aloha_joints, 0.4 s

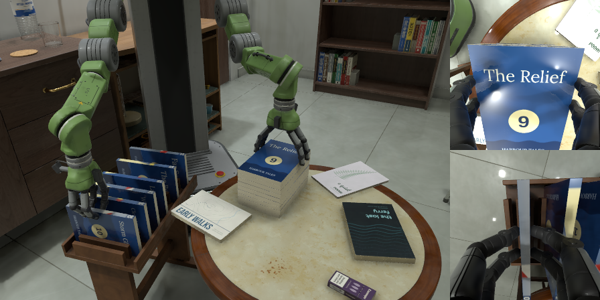R joints 18 41 7 32 152 95 -11, 610 -368 535, 0 0 -100, -81 59 0, 11, tips 18 -13 147, 18 14 147, -18 14 147, -18 -13 147. L joints 0 22 21 54 41 -119 -101, 595 195 587, 0 -2 -100, 78 63 -1, 126, tips 18 75 145, 18 -75 145, -18 -76 145, -18 75 145. Torso joints 506. Base. Camera 1478 -254 1150, -83 26 -49, 31 95 -4
[0.004, 0.381, 0.375, 0.938, 0.723, -2.082, -1.760, 1.00, 0.018, 0.075, 0.145, 0.018, -0.075, 0.145, -0.018, -0.076, 0.145, -0.018, 0.075, 0.145, 0.313, 0.716, 0.120, 0.556, 2.645, 1.657, -0.187, 0.09, 0.018, -0.013, 0.147, 0.018, 0.014, 0.147, -0.018, 0.014, 0.147, -0.018, -0.013, 0.147, 0.506, 0.000, 0.000, 0.000]

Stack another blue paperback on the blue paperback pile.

[0.005, 0.379, 0.377, 0.941, 0.725, -2.082, -1.760, 1.00, 0.018, 0.080, 0.144, 0.018, -0.080, 0.144, -0.018, -0.080, 0.144, -0.018, 0.080, 0.144, 0.312, 0.717, 0.117, 0.555, 2.647, 1.653, -0.184, 0.00, 0.018, 0.009, 0.135, 0.018, -0.016, 0.130, -0.018, -0.018, 0.129, -0.018, 0.018, 0.129, 0.506, 0.000, 0.000, 0.000]
